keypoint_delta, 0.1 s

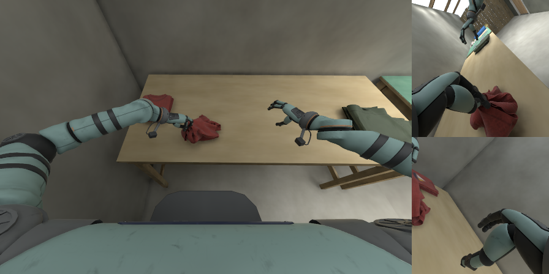R 287 443 376, -25 86 44, -42 -50 75, 60, tips 12 3 104, 18 75 106, 4 76 105. L -91 510 357, 21 97 7, -93 22 -28, 0, tips 9 -48 99, 16 -31 101, 3 -56 104. Base. Head 0 56. Camera 656, 0 85 52, 100 0 0

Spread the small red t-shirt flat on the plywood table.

R500500500503503497499498504i500500500m500500500 L498486498508498503507497505t507481488i498514490m501507498 B500500500 E501500
